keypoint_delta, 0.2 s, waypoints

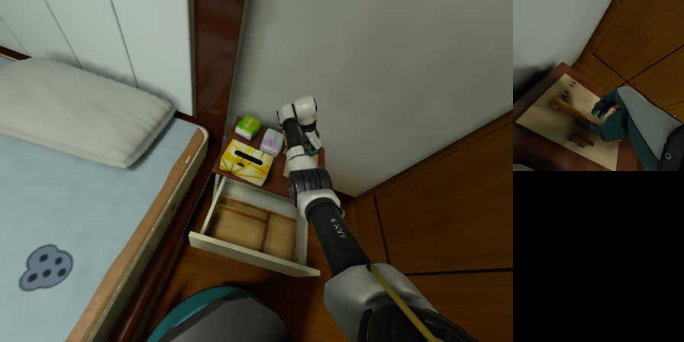R 370 515 504, 0 100 0, 97 0 -26, 14, tips 15 32 125, 24 61 126, 6 61 125, -10 40 66, -21 39 59. Base. Head -33 31. Camera 766, 22 80 55, 96 -27 0

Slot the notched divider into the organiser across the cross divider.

R500504500496500501505500499t500500500m500500500r500500500l500500500 B500500500
